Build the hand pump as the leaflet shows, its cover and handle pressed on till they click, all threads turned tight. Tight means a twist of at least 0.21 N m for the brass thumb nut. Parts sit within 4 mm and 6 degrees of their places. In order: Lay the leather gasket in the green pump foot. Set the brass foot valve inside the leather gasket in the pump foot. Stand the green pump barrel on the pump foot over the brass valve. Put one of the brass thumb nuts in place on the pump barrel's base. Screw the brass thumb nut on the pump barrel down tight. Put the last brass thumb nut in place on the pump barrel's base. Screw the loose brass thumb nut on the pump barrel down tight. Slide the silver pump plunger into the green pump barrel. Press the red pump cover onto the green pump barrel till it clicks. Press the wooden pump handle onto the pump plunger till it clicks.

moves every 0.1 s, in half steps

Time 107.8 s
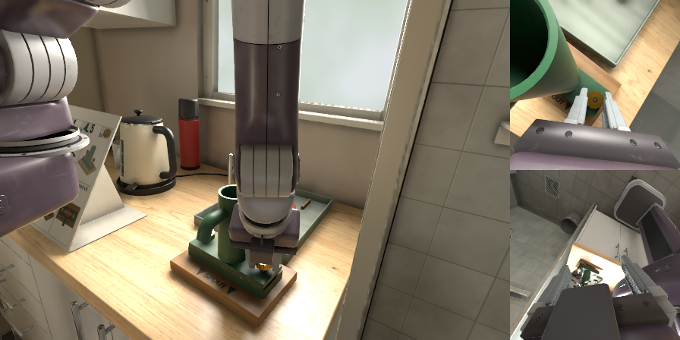C521 R454516238526590535404529497094e394423249 L513579346506590543599500487029e497459323

hold
L499498502
L497496501496488500507
L496496500490468501500
L496498500487442499500
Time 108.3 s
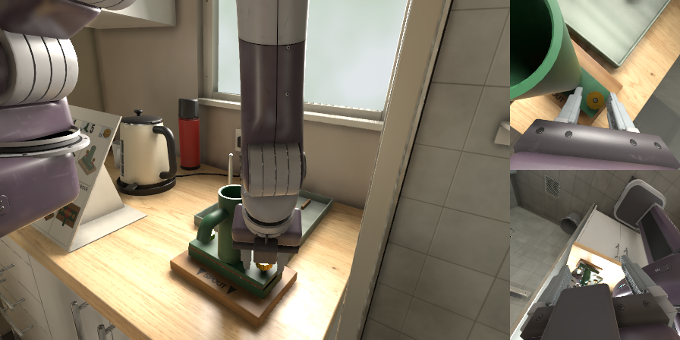C521 R454516238526590535404529497094e393423249 L512579346501591541600500498046e498459325

L497500498483416496500
L498500499484400495500
L497498501490396496500
L496498500496396500500
L497498498498396499500
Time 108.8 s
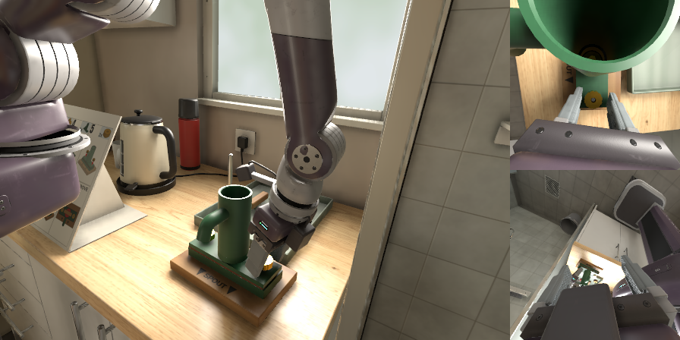C521 R454516238526590535404529497094e393423249 L512579346476595520564500577046e500460335

L495498497500396500500
L496496500498396499500
L497498501498410499500
L497498501498430499500
L497498498499470502476
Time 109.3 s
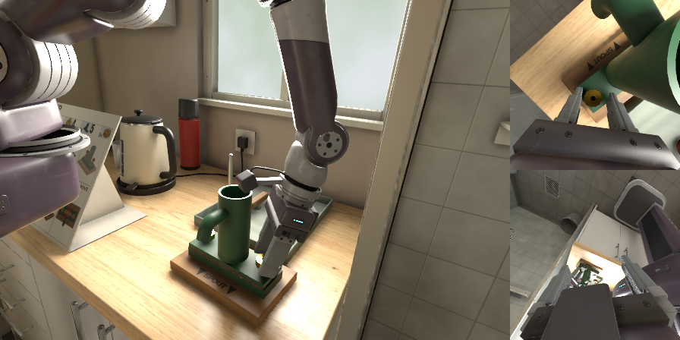C521 R454516238526590535404529497094e393423249 L512579345470595494482500598046e501461345

L497498498500518500500
L497498498500562500500
L494498501500596500500
L494498501500616500500
L496498502500620500493
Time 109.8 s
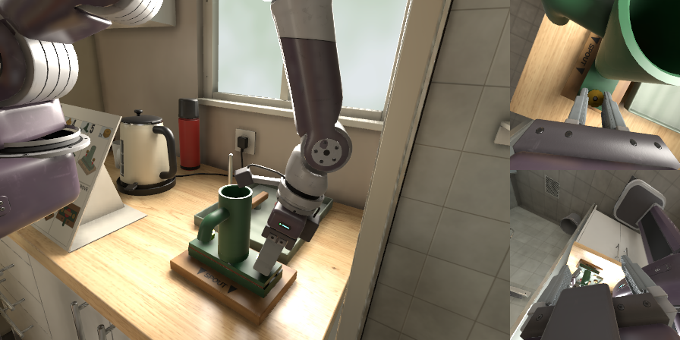C521 R454516238526590535404529497094e393423249 L512579345472595513541500591027e501461338

L496498502501620503500
L497498501501620503500
L497498501501608503500
L498498499499584502500
L497498498498540503519
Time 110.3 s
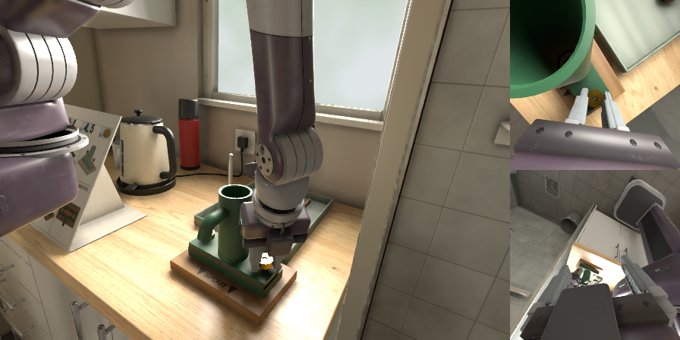C521 R453516238526590535404529497094e393423249 L513579346496595531599499515027e497458330

L496498500498486503500
L496498502499440502500
L494498501500406500500
L496498500500388500500
L496498500498382499500
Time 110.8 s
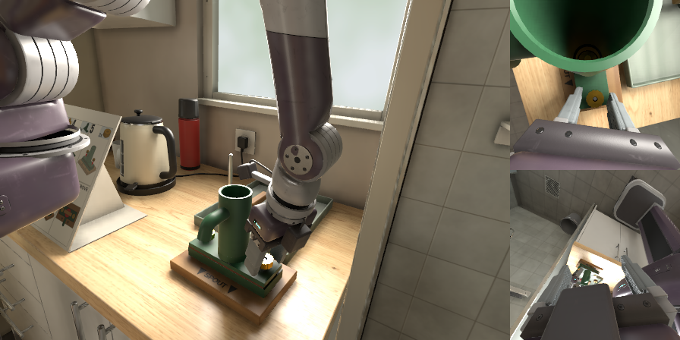C521 R454516238526590535404529497094e394423249 L512579346479595523574500568046e499460333

L496500500497382501500
L496500500497384501500
L497498498500396500500
L497498498500420500500
L497498498498464499476
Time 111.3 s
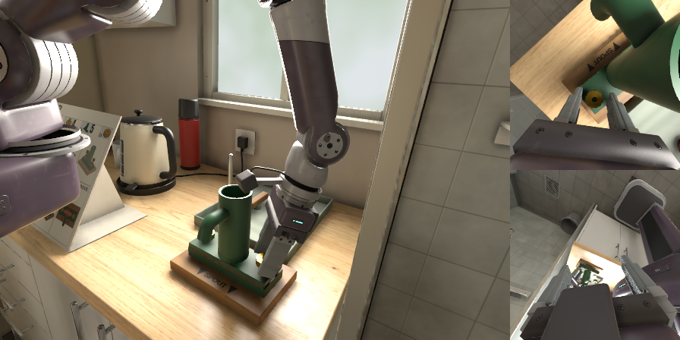C521 R454516238526590535404529497094e393423249 L512579345469595497489500599046e501462345

L498498499498516499500
L497498501500562500500
L497498501500596500500
L497498501500614500500
L497496501500620500492
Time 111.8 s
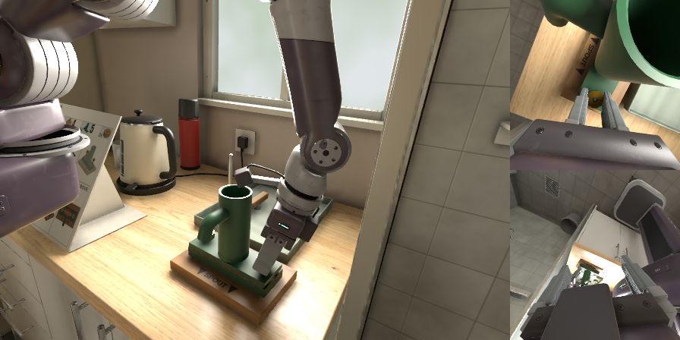C521 R454516238526590535404529497094e393423249 L512579345472595513541500591027e500461338

L498496499500620500500
Re501502498 L498496499502620501500e491482461
L499496497501608503500
L498496496501582503500
L496496495499540502519
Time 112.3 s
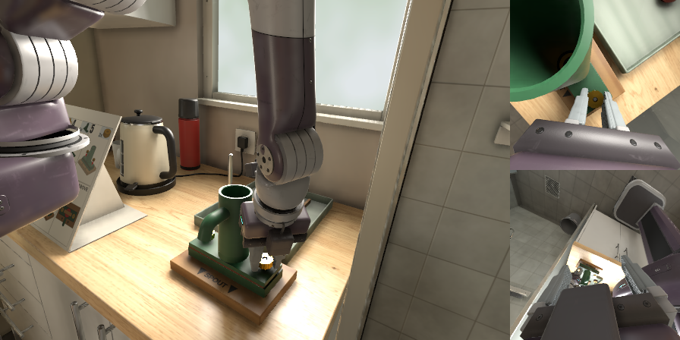C521 R454516238526590535404529497094e393423250 L513579346496595532599499516027e498458330

L496496495498488503500
L495496497499440502500
L496498500500406500500
L494500501499388502500
L494500501497382501500
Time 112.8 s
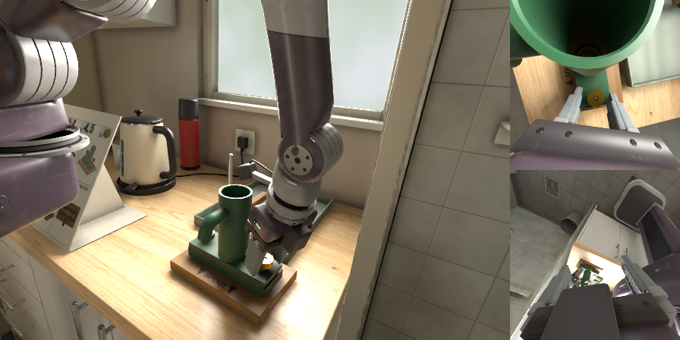C521 R454516238526590535404529497094e393423250 L512579345482595526581499559046e500460333

L496500500498382499500
L496498500498382499500
L497498498498396499500
L498498499500420500500
L498498499500464500476
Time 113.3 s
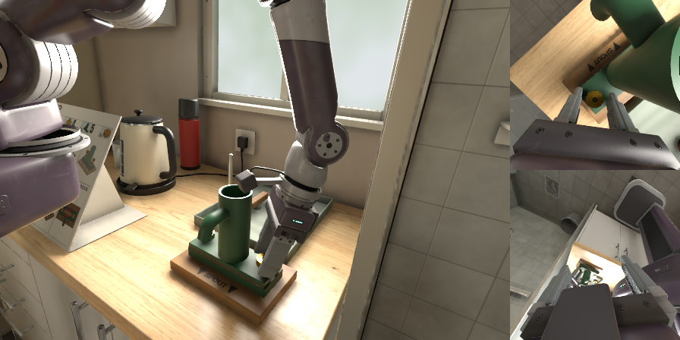C521 R454516238526590535404529497094e393423249 L512579345469595497489500599046e501462345

L497498498500516500500
L497498498500562500500
L496498500500596500500
L496498500500614500500
L497498501499620502492
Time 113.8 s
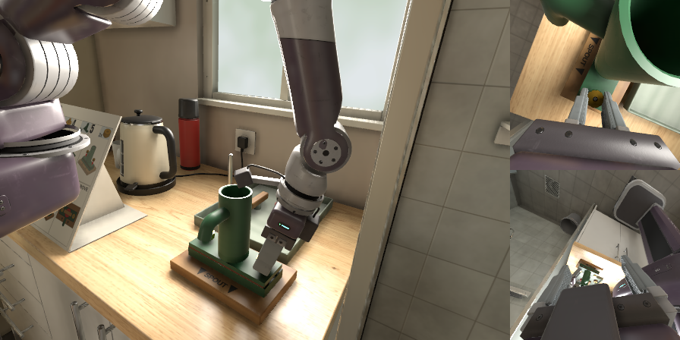C521 R454516238526590535404529497094e393423249 L512579345472595513541499591027e501461338

L497498501499620502500
L498496499499620502500
L497496498501608503500
L498496496501584503500
L496496495498554503500
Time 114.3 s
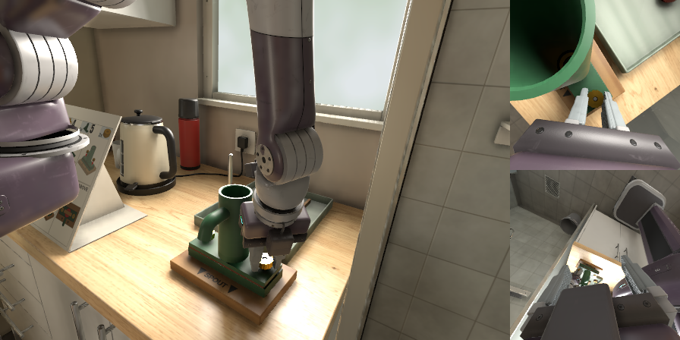C521 R454516238526590535404529497094e393423250 L513579346496595531599499516027e497458330

L496496495498524503500
hold
hold
hold
L495496497500478500519
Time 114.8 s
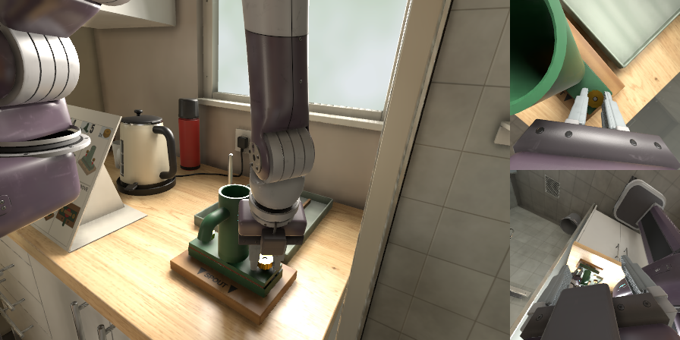C521 R454516238526590535404529497094e394423249 L513579346498595531600500508030e497457329

L495496497500448500500
L496498500499418502500
L494500501499396502500
L494500501498386499500
L496500500498382499500
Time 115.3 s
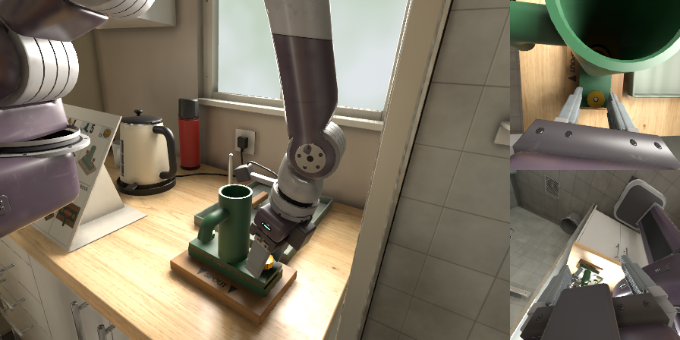C521 R454516238526590535404529497094e393423249 L512579345475595518557500582046e500460334

L498498499498382499500
L497498498498386499500
L497498498498408499500
L497498498499438502476
L498498499499490502500
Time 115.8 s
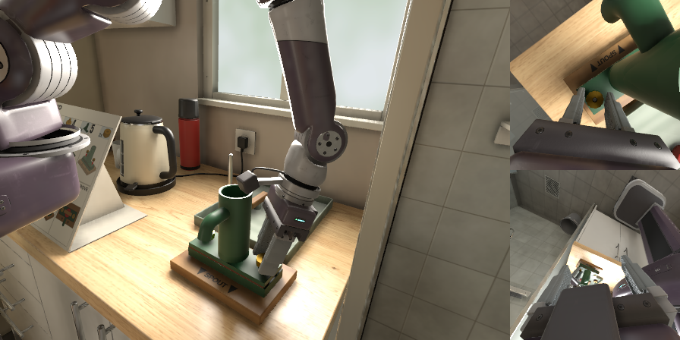C521 R454516238526590535404529497094e393423249 L512579345469595494480500598038e501462345

L497498501500540500500
L497498501501582498500
L497498501500608500500
L497498501500618500492
L498498499500620500500
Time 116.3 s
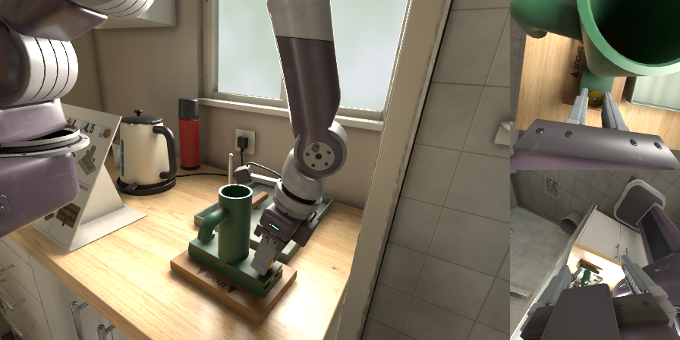C521 R454516238526590535404529497094e393423250 L512579346476595519561499580027e500461336

L498498499499620502500
L499498497499616502500
L498498496499594502500
L498496496498564503519
L496496495498514503500
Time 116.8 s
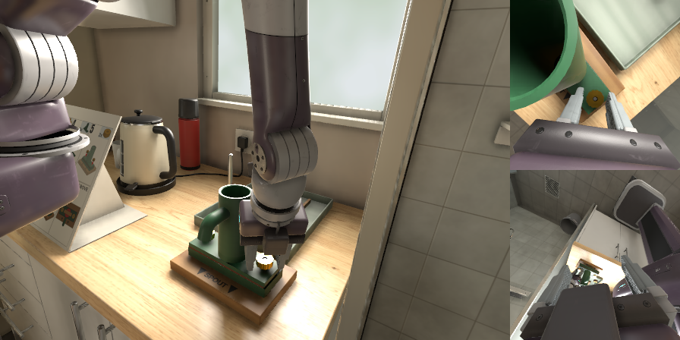C521 R454516238526590535404529497094e394423249 L513579346497595531599500511046e496458330

L495498497499462502500
L494500501500420500500
L496500502500394500500
L496498500497384501500
L496498500497382501500
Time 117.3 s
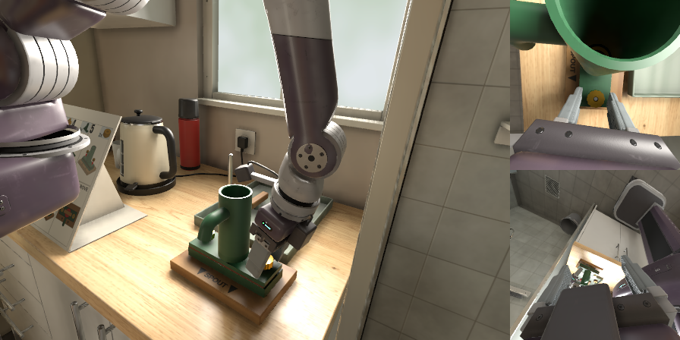C521 R454516238526590535404529497094e393423250 L512579345474595517557500582046e499460335

L496498500500382500500
L497500498500386500500
L497498498498408499500
L498498499498440499476
L497498501500490500500
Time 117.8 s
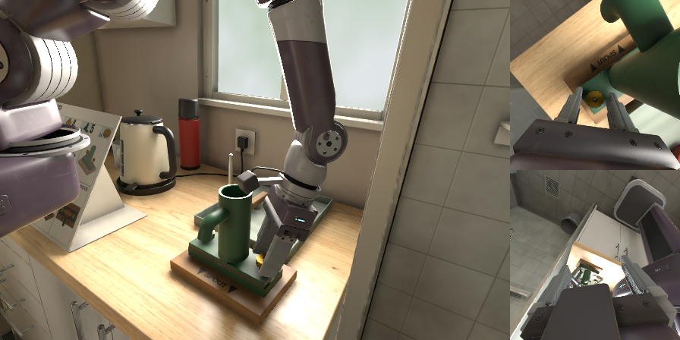C521 R454516238526590535404529497094e393423249 L512579345469595493479500598032e500462345

L497498501500540500500
L497498501500582500500
L497498501500608500500
L498498499500618500492
L498498499500620500500
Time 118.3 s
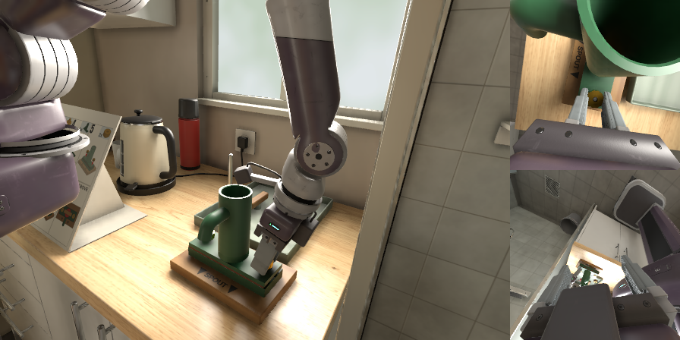C521 R454516238526590535404529497094e393423249 L512579346476595520561499580027e500461336

Re501502498 L498498499499620502500e493482460
L499498497499616502500
L498496496499594502500
L497496493498564503519
L496496495498514503500
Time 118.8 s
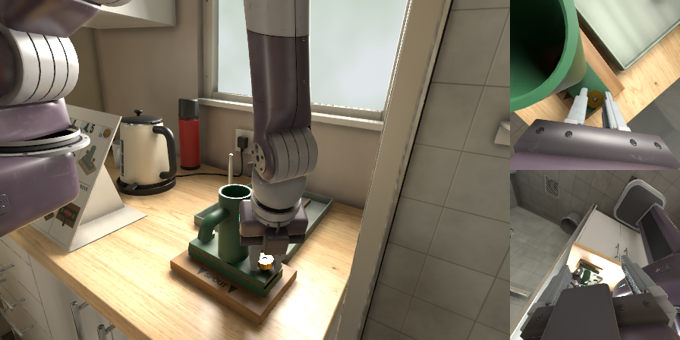C521 R454516238526590535404529497094e394423249 L513579346497595531599500512044e497458330

L495496497499464502500
L496500500500422500500
L496500500499394502500
L494500501497384501500
L494500501498382499500
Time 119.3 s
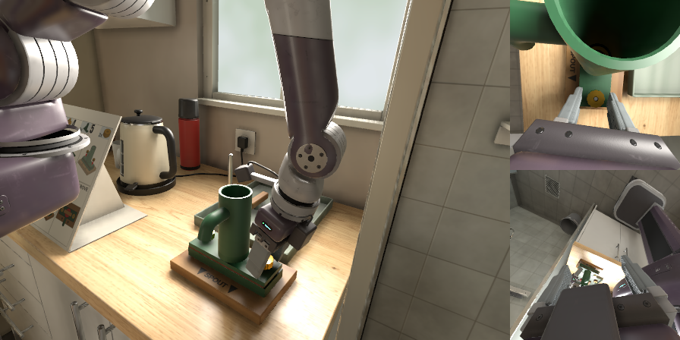C521 R454516238526590535404529497094e393423250 L512579345475595518557500582046e500460335

L496498500500382500500
L497498498497388501500
L497498498498408499500
L497498498500438500476
L498498499500490500500
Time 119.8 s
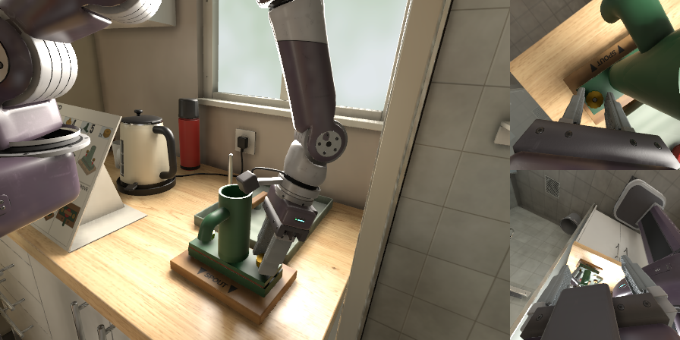C521 R454516238526590535404529497094e393423250 L512579345469595494480500598038e501462345

L498498499500540500500
L497498501500582500500
L498498499500608500500
L498498499500618500492
L498498499500620500500
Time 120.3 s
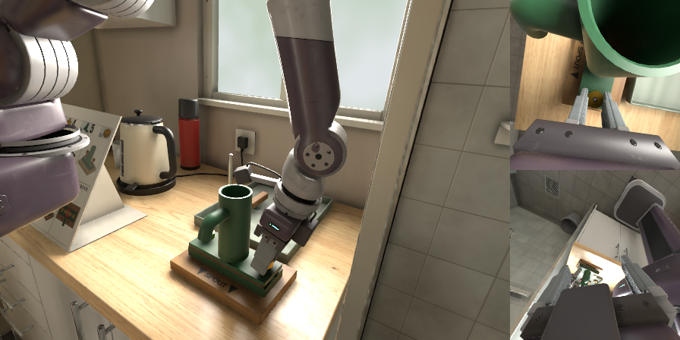C521 R454516238526590535404529497094e393423250 L512579346475595520560499580027e500461336

L499498497499620502500
L499498497499616502500
L499496494498596503500
L497496493498566503519
L497496493498514503500
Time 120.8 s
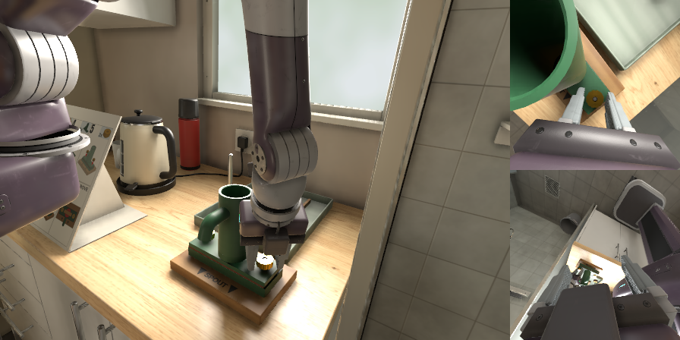C521 R454516238526590535404529496094e393423249 L513579346497595531599499512039e496458330

L495498497499464502500
L496500500500422500500
L494500501499394502500
L494498501497384501500
L496498500498382499500
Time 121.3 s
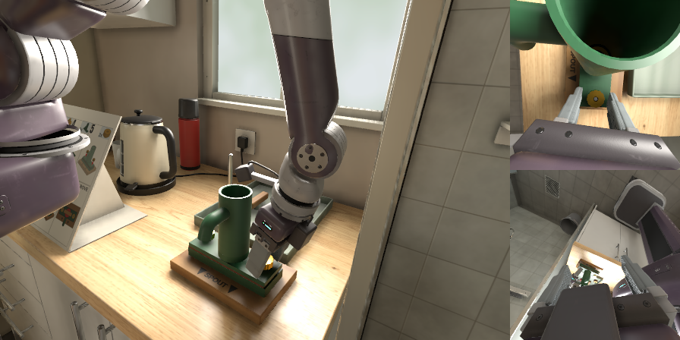C521 R454516238526590535404529497094e393423250 L512579345474595518556500583046e500460335

L496498500498382499500
L497500498498388499500
L497498498498408499500
L497498498500438500476
L498498499500490500500
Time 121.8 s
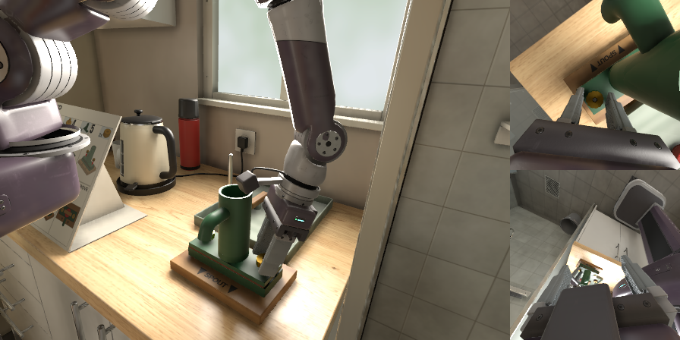C521 R454516238526590535404529497094e393423250 L512579345469595494479500598028e500462345

L498498499500540500500
L497498501500582500500
L497498501500608500500
L498498499500618500492
L498498499499622502500
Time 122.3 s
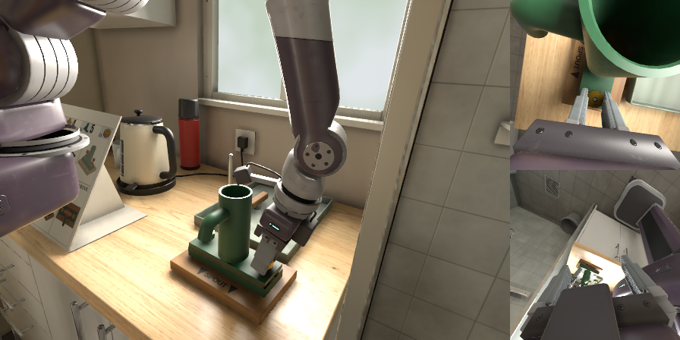C521 R454516238526590535404529497094e393423250 L512579346476595519560499580027e500461337

Re500502500 L499498497499622502500e494482458
L499496497499618502500
L499496494499596502500
L497496493499570502500
L497496493498538503500
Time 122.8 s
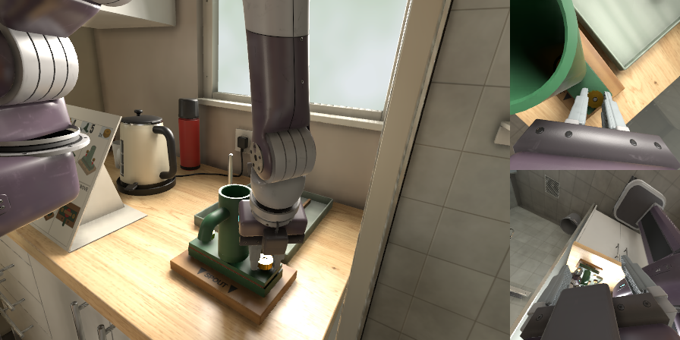C521 R454516238526590535404529496094e393423250 L513579346498595531600499508027e497458330

hold
L495496492499504502500
hold
hold
L496496495500478500519
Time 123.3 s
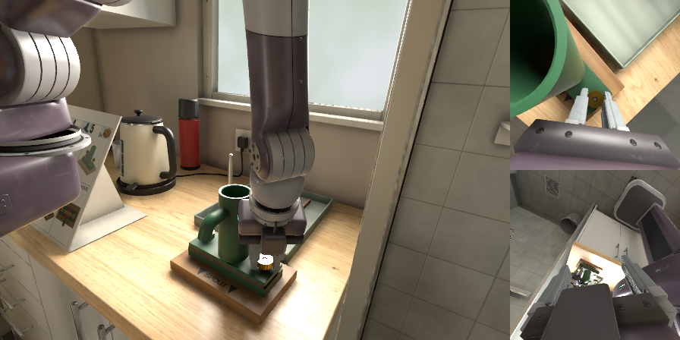C521 R454516238526590535404529496094e393423250 L513579346497595531600500509027e497457330

L496496495500450500500
L495498497499420502500
L496500500497396501500
L494500501498384499500
L494500501498382499500
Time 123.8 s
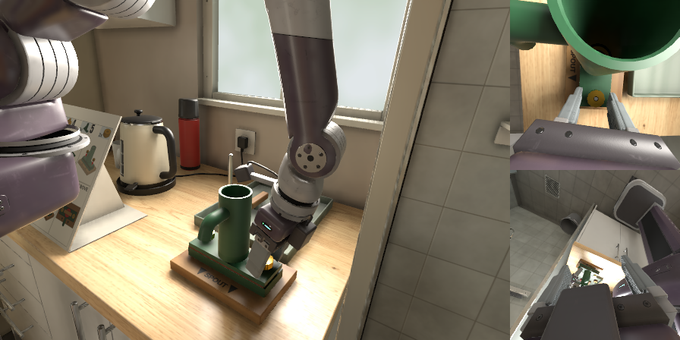C521 R454516238526590535404529497094e393423250 L512579345475595518556500583046e500460335

L496498500497382501500
L497498498499388502500
L497498498500408500500
L497498498498438499476
L498498499498490499500
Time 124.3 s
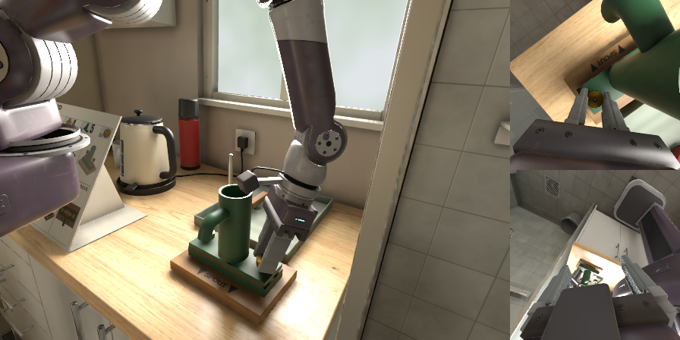C521 R454516238526590535404529497094e393423250 L512579345470595493479501598028e501462345

L497498501500540500500
L497498501502582501500
L497498501500608500492
L498498499500618500500
L498498499500620500500
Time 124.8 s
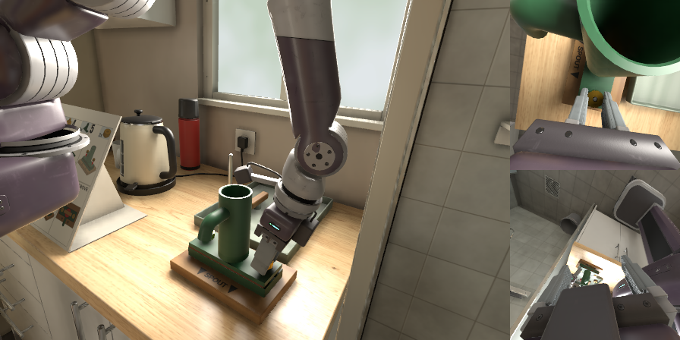C521 R454516238526590535404529497094e393423250 L512579346475595519560499580027e500461337

L498498499499620502500
L499498497499616502500
L498498496499594502500
L497498493498564503519
L496498495498514503500
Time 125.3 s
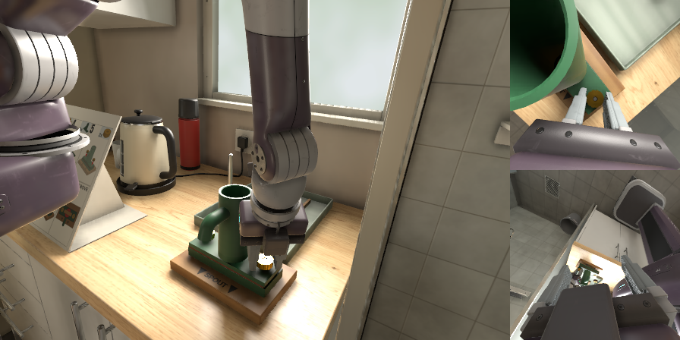C521 R454516238526590535404529496094e393423250 L513579346497595531599500511045e497458330

L495496497499464502500
L496498500500420500500
L494500501500394500500
L494500501497384501500
L496498500497382501500
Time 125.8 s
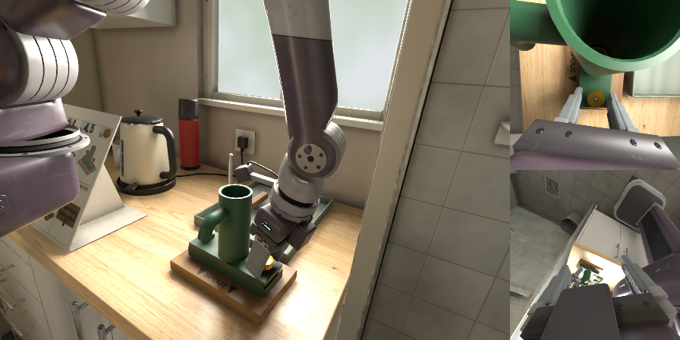C521 R454516238526590535404529497094e393423250 L512579345474595518557500582046e500460335

L497498498498382499500
L497500498498386499500
L498498499498408499500
L496498500500440500476
L497498501500490500500
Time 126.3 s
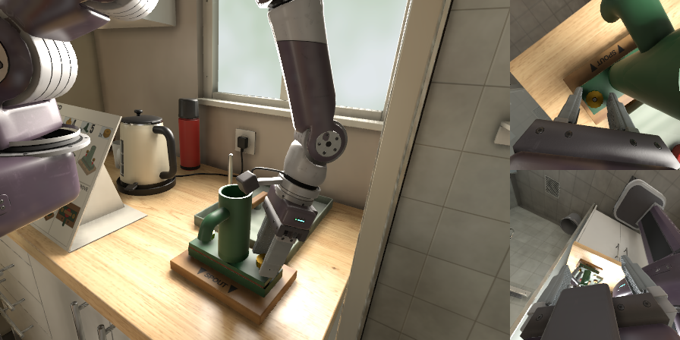C521 R454516238526590535404529497094e393423250 L512579345469595494479500598032e500462345

L498498499500540500500
L497498501500582500500
L498498499500608500500
L498498499500618500492
L499496497499620502500
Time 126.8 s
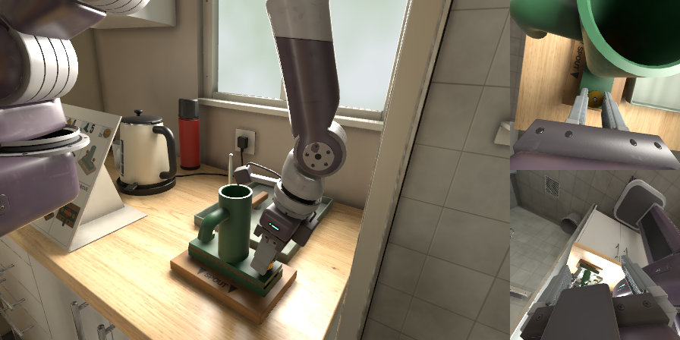C521 R454516238526590535404529497094e393423250 L512579346476595520560499580027e500461336

Re500502500 L499496497499620502500e493482460
L499496494499616502500
L499496494499596502500
L497496493498566503519
L497496493498514503500
